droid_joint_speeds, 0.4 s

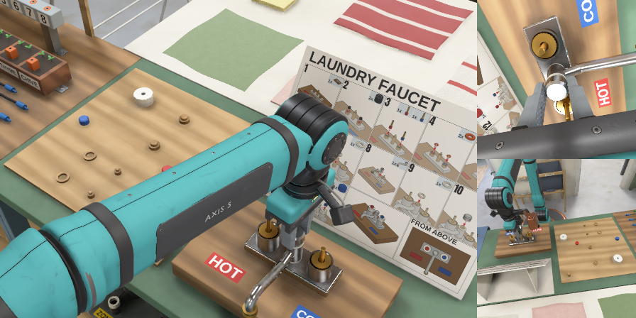R joints 18 -9 109 0 81 -95, 534 -153 125, 0 0 -100, -97 23 0, 29. Camera 4 -327 873, 61 32 -72, 47 -88 0

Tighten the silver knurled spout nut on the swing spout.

[0.00, 0.00, 0.00, 0.01, 0.00, 2.02, 0.84]
